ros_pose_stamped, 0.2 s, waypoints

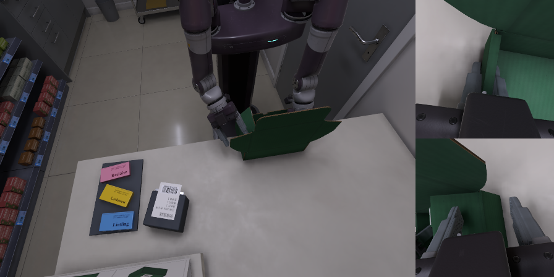R 501 -145 969, 63 37 -68, 2 -89 -46, 69. L 500 111 886, 52 0 -85, 0 -100 0, 13. Base. Camera 852 -238 1605, -50 -1 -87, 13 99 -9
right_pose: {position: {x: 0.5008, y: -0.1448, z: 0.9688}, orientation: {x: -0.914, y: 0.073, z: -0.328, w: 0.228}}
right_gripper: {position: 0.0691}
left_pose: {position: {x: 0.5003, y: 0.1114, z: 0.8861}, orientation: {x: -0.963, y: 0.000, z: -0.270, w: 0.002}}
left_gripper: {position: 0.0131}
base: {forward: 0.0000, left: 0.0000, turn_left: 0.000}

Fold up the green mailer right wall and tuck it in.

right_pose: {position: {x: 0.5025, y: -0.1278, z: 0.9591}, orientation: {x: -0.909, y: 0.081, z: -0.311, w: 0.264}}
right_gripper: {position: 0.0600}
left_pose: {position: {x: 0.5006, y: 0.1120, z: 0.8764}, orientation: {x: -0.958, y: 0.001, z: -0.288, w: 0.003}}
left_gripper: {position: 0.0039}
base: {forward: 0.0001, left: 0.0001, turn_left: 0.001}
